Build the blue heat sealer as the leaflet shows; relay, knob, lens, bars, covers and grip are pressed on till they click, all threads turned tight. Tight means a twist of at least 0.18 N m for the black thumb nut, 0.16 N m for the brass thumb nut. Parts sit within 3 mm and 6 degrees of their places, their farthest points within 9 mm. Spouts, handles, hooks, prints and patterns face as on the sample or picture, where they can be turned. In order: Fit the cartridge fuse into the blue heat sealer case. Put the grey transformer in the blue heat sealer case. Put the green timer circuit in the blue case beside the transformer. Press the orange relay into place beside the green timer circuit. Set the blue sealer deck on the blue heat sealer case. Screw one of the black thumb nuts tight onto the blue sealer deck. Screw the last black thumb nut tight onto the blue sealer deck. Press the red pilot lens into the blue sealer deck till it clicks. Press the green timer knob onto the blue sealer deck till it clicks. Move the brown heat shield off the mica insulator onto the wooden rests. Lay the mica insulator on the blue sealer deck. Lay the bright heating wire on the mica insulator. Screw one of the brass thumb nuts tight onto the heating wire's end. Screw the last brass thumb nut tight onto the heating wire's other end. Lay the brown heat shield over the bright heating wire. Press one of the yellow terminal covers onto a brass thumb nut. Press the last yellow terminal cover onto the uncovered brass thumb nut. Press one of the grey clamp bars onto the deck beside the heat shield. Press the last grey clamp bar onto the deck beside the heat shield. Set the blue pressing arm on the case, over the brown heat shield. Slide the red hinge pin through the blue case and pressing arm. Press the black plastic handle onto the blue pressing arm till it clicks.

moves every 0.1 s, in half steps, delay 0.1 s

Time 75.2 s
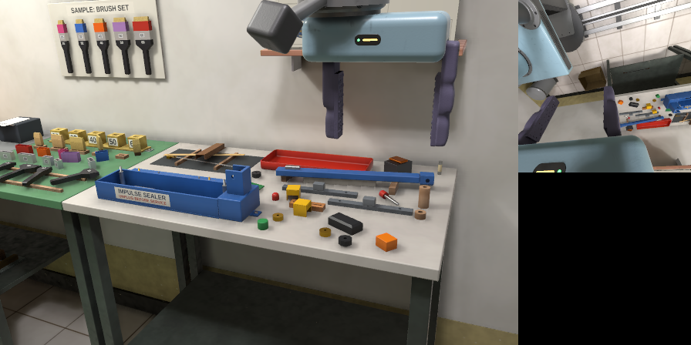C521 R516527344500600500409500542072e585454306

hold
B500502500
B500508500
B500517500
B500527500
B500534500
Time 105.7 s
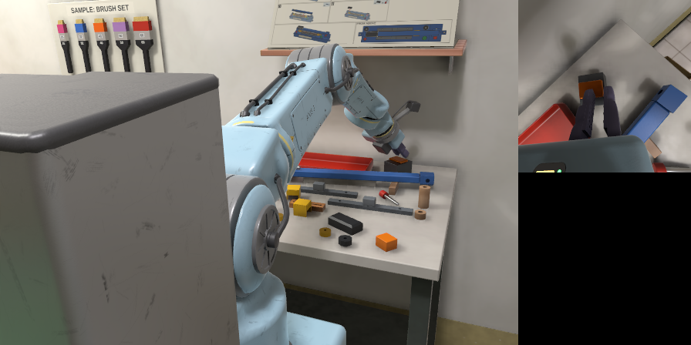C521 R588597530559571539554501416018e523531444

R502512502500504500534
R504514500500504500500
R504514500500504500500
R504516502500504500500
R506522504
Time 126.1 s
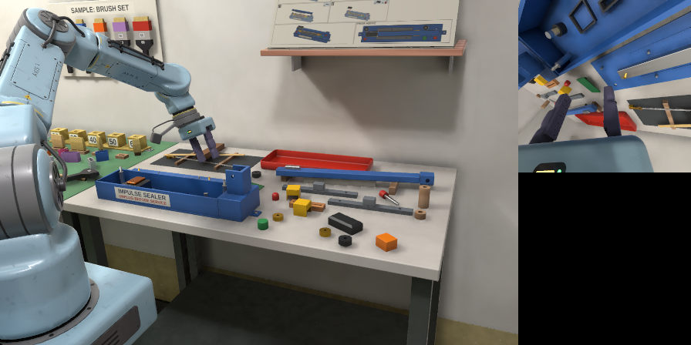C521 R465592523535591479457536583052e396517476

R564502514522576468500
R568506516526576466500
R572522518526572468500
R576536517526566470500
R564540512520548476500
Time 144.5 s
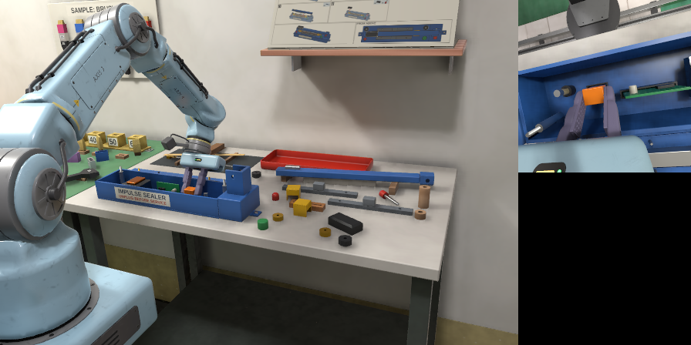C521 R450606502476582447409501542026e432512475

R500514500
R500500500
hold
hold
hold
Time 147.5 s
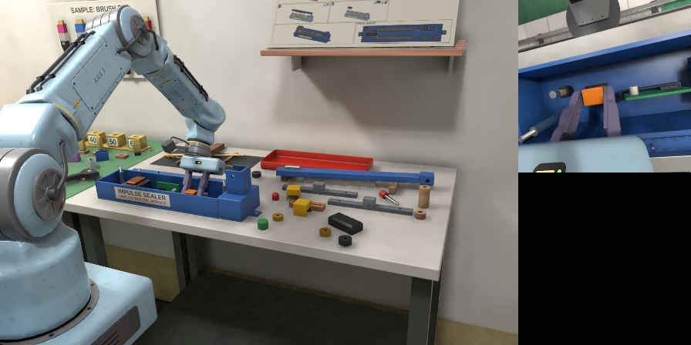C521 R450607502476582447409500542032e432512476

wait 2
R500496502
R500490504
R502476508
R502462514
R500450520504494502500
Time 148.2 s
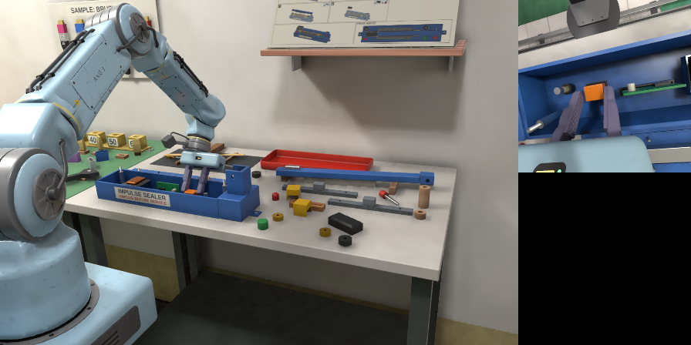C521 R451602504476582447409501542032e432510475

R496446528510486506500
R486450540520470512500
R476462548532452518500
R470480552540436520500
R470494552542426518500
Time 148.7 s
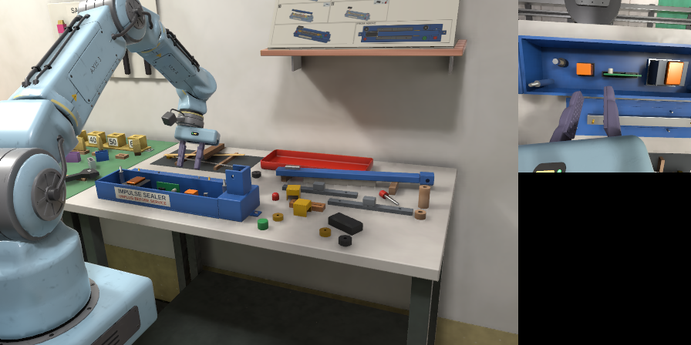C521 R446591515483590460402483506032e432502471

R470500552542424516500
R472502548540426512500
R472502550538424506500
R472506550536424502500
R472518548530428498500
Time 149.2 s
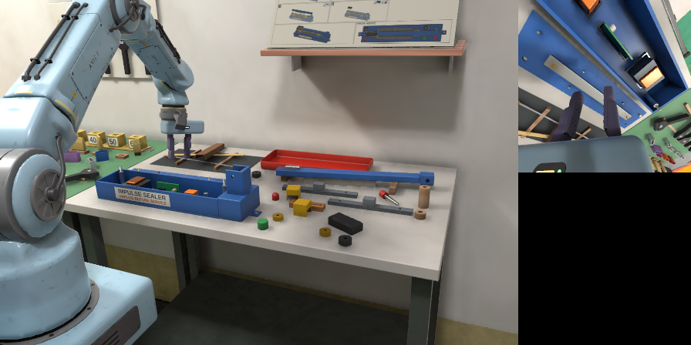C521 R438591529494599486427487433032e431498468

R474530546526436496500
R476538538520454496500
R486534526512472496500e488518512
R494522514506486498500
hold
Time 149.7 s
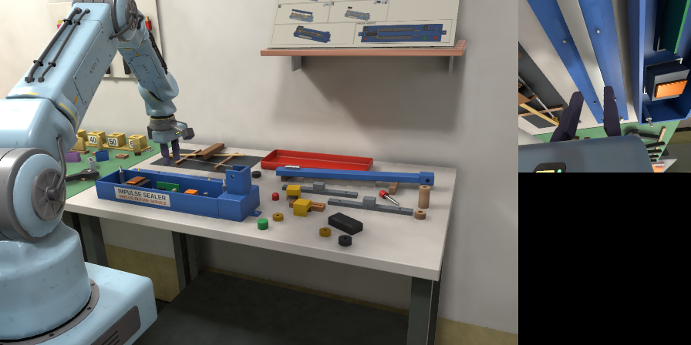C521 R434599538500600501457501410032e429502471

hold
hold
R500518498500500500500
R502536498500498500500
R502546498
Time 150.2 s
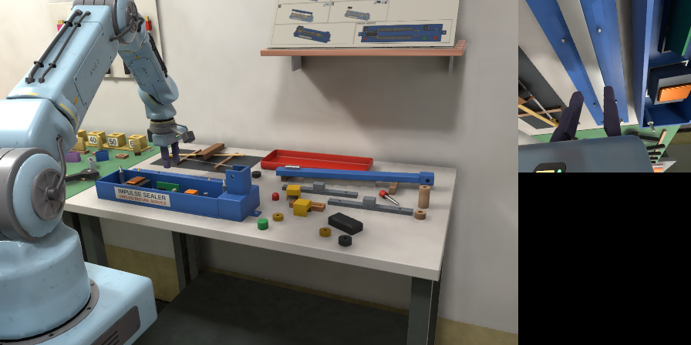C521 R434603538500600501458501409032e429504472

R502544500
R502534502
R502522504
R502510502
hold
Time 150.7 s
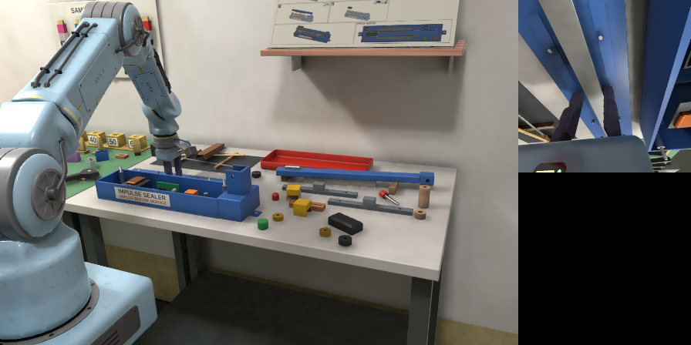C521 R434610538500600501458501409032e430509474

hold
hold
R500500500500500500482
hold
hold
hold
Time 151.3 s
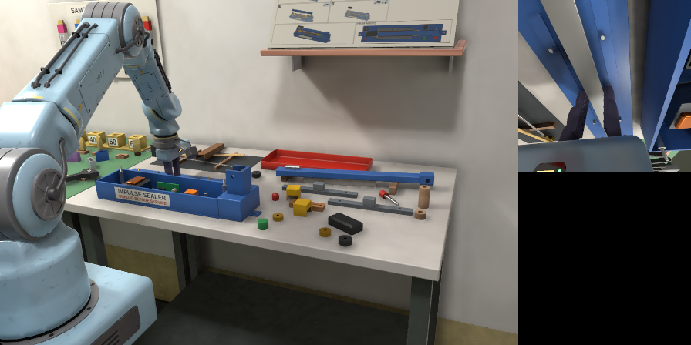C521 R434610538500600501458501409023e430509474

hold
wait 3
R500494500
R500484500
R500464500
R500446500
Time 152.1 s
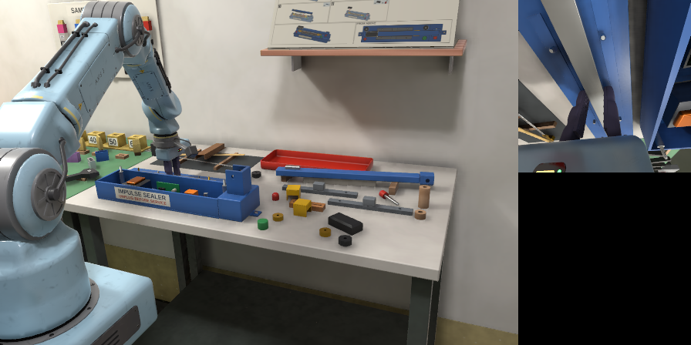C521 R434608538500600501458501409023e430507473

R500428496
R504418490
R510428468
R518452446
R524476430
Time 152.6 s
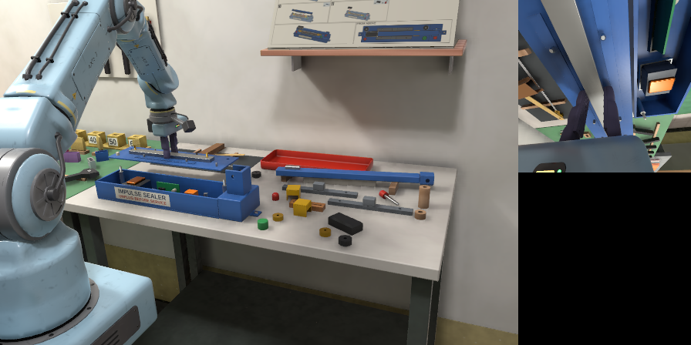C521 R436591533500600501458501409023e431492464

R524498428
R518508448
R508508474
R502506490
hold
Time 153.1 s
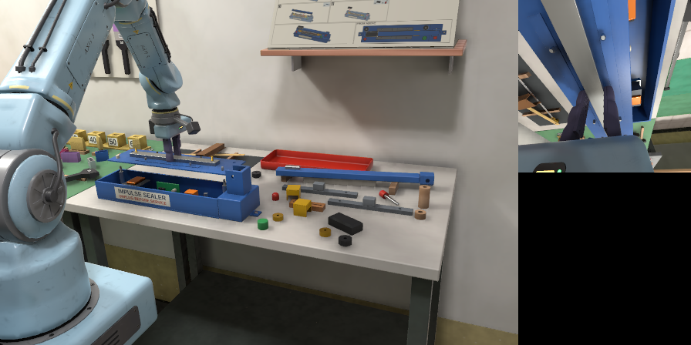C521 R440591519500600501458501409023e434486459

hold
hold
R496498490
R492500480
R486498470
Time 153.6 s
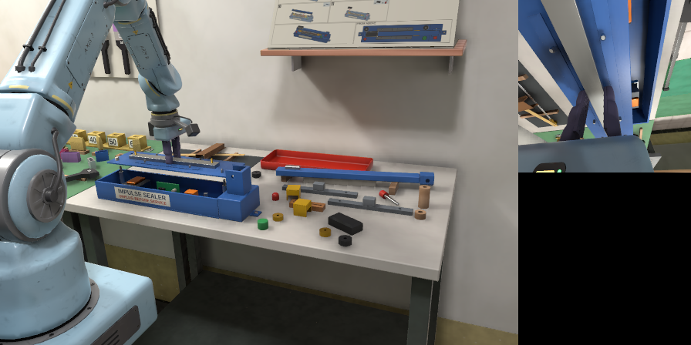C521 R439591517500600501458501409023e433485458

R482498464
R480500458
R482502460
R488508470
R494510484
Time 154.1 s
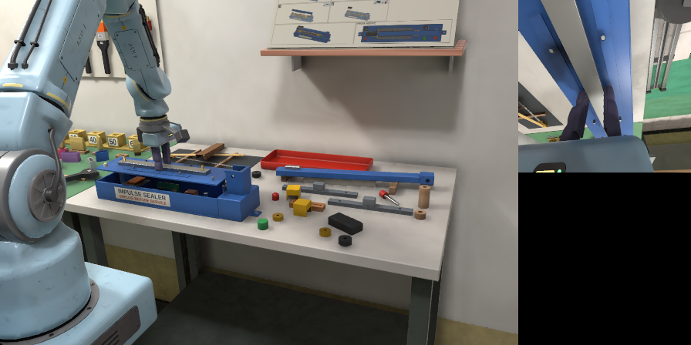C521 R435592507500600501458501409023e431480454

R498506496
hold
R500498500
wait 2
R500502500
R500504500
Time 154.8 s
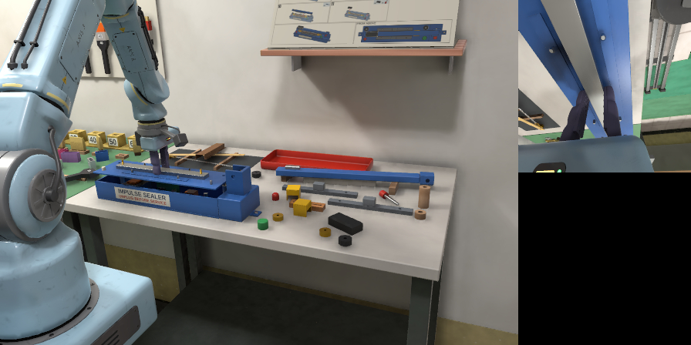C521 R434594507500600501458501409023e431481454

R500508500
R500508500
R500510500
R500510500
R500510500
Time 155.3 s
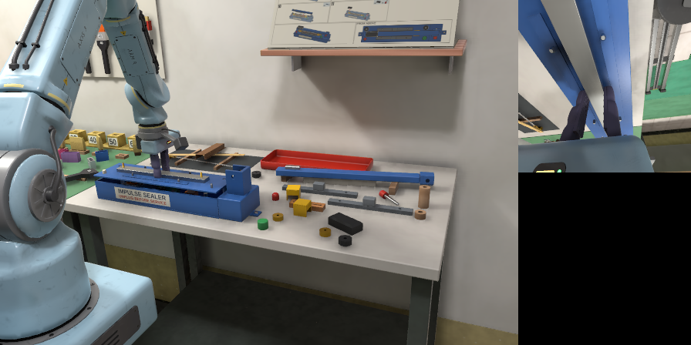C521 R434596507500600501458501409023e431482456

R500508500
R500508500
R500508500
R500506500
hold
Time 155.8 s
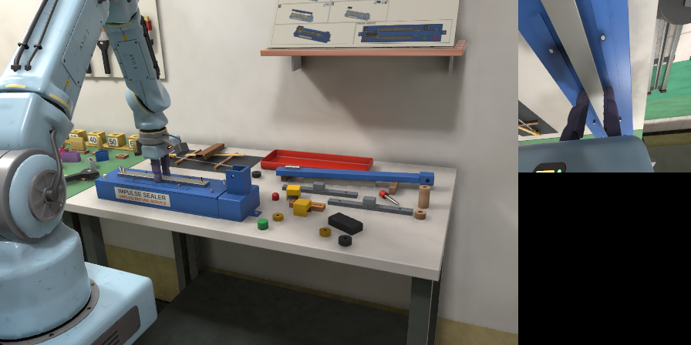C521 R434599507500600501458501409023e431484457

hold
R500498500
hold
hold
hold
R500500500500500500510
R500500500500500500506
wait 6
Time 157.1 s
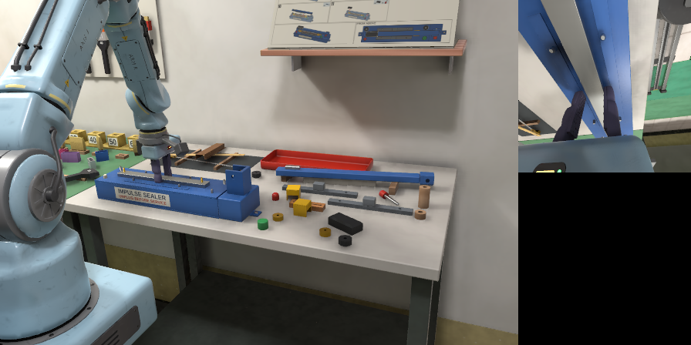C521 R434599507500600501458501409029e431484457

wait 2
R500500498500500500508
R498496496
R498488496
R500478496
R508468494
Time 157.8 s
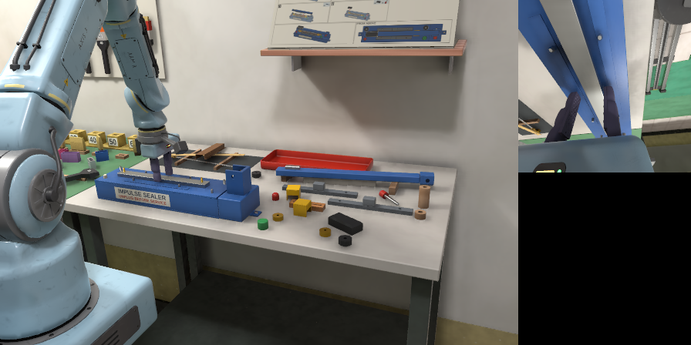C521 R434595506500600501458501409037e431482455

R520458488
R540450474
R560444462500502500500
R578442451
R586448445
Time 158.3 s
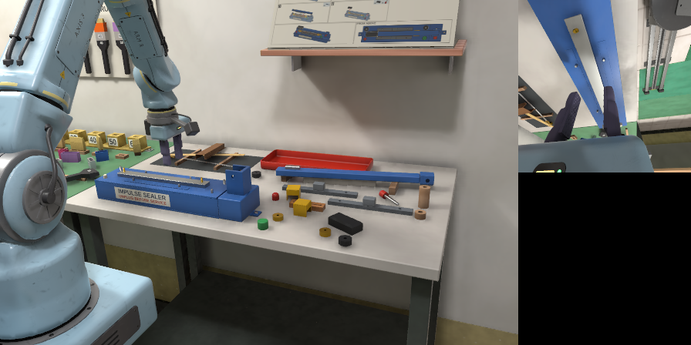C521 R447582498500600501457501410037e437472443

R590466441
R592482441
R596494439500502500500
R602498435
R606500433
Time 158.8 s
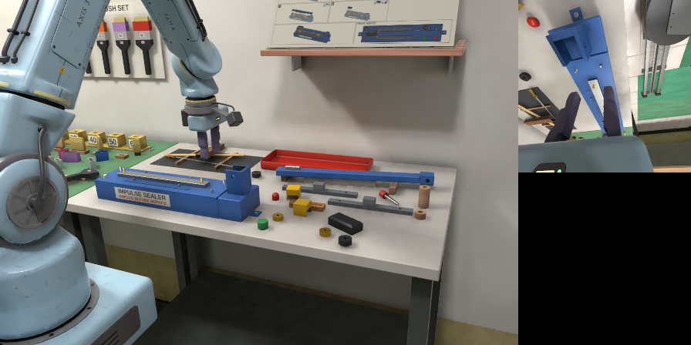C521 R473577481500600501456501410037e449468429

R602500435
R598500437
R596500439500502500500
R596500439e540508476
R600502435498502498500e542510474
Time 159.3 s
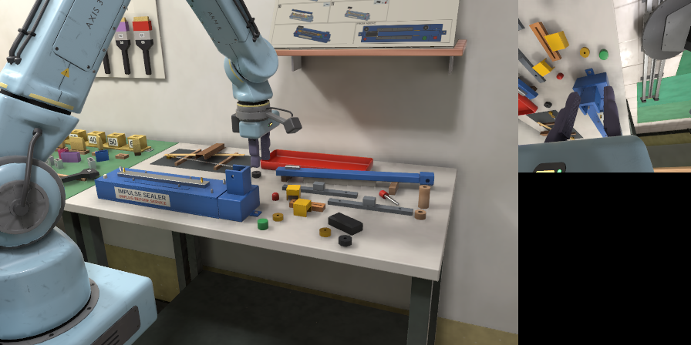C521 R499577463500600501456501410037e461469420

R598506437e548516474
R590516443500502500500e550522478
R584540447
R576564451
R566578460
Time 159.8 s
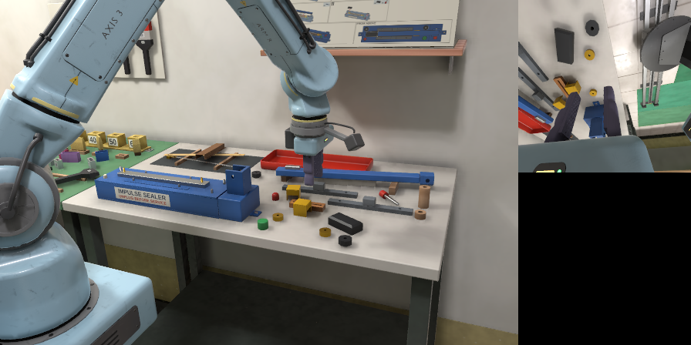C521 R523586448501600501455501411037e477477415

R554578466
R540562474
R528542482
R514520492
hold
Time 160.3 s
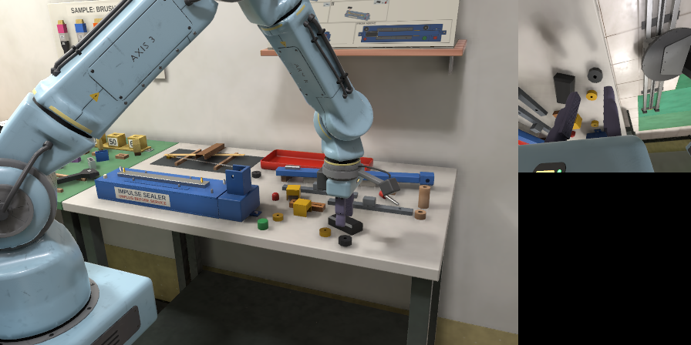C521 R533600441501600501455501411037e488487414

R500500500
hold
R500502500
R500516500500502500500
R500532500500504500500
R500542502
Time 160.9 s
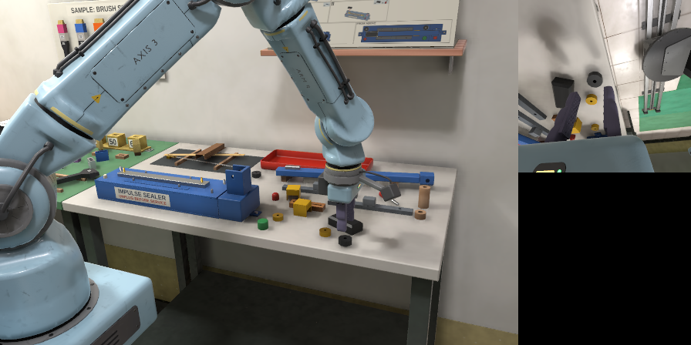C521 R533605441501600501453501412037e490489415

R500544502
R502534502
R502520504
R500510502
hold
